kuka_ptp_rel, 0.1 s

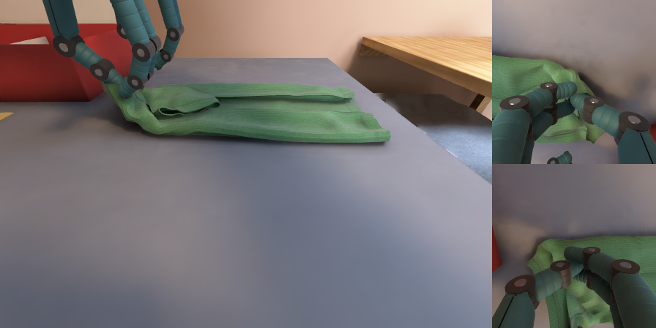R joints 126 10 -97 49 -71 75 -27, 559 139 862, 8 2 -100, 0 -100 -2, 0, tips 0 2 141, 12 -2 142, -12 1 144. L joints 140 60 -121 121 -81 55 170, 441 143 861, 9 2 -100, 0 100 2, 0, tips 0 5 142, 12 -5 144, -12 -6 144. Torso joints 401. Base. Head 0 38. Camera 184 0 940, 79 0 -62, 0 -100 0

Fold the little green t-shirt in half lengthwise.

R: PTP_REL {A1 0.07, A2 -0.32, A3 -0.01, A4 -0.45, A5 0.03, A6 0.09, A7 0.39}
R: SET_thumb({thumb_x 0.0, thumb_y -5.8, thumb_z 3.3})
R: SET_index({index_x 0.0, index_y 6.0, index_z 3.0})
R: SET_middle({middle_x 0.0, middle_y 4.7, middle_z 2.3})
L: PTP_REL {A1 -0.08, A2 0.16, A3 -0.02, A4 0.06, A5 -0.15, A6 -0.04, A7 -0.55}
